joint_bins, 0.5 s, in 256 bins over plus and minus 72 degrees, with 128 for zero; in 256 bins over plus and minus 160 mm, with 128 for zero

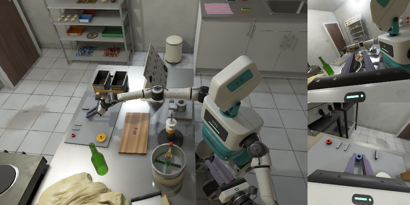R joints 89 35 -86 21 -108 39 18, 787 -584 43, 72 -34 -60, -43 -90 0, 24. L joints 50 57 0 98 -33 89 -46, 362 230 328, -5 -100 -7, -98 6 -18, 32. Torso joints 198. Base. Camera 781 549 1210, -29 -63 -72, -90 44 -3

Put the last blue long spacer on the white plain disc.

144 142 141 145 147 150 86 0 128 128 128 128 128 128 128 63 128 128 128 128
